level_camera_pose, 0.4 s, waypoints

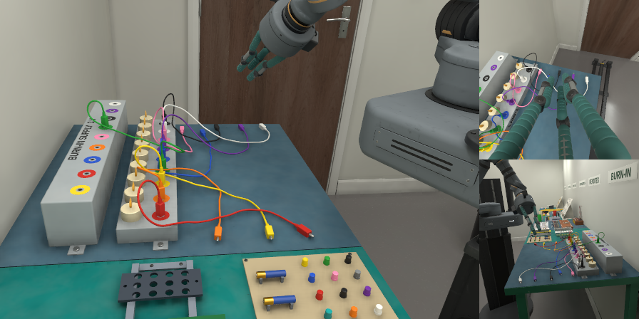R 34 214 928, -40 66 63, 49 -43 76, 22. Base. Camera 415, 3 44 90, 100 -6 0
R509554482460566563549457576022 B500500500

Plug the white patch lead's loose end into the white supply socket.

R526570494462551577509419558022
